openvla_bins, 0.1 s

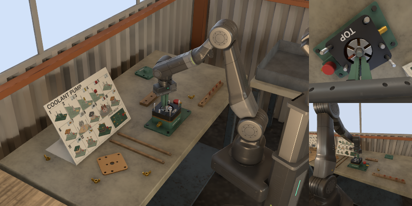R 51 5 1934, -1 83 55, -87 27 -41, 4. Base. Camera 1169, 1 -83 -55

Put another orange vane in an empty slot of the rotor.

128 128 127 128 128 128 43 128 128 128
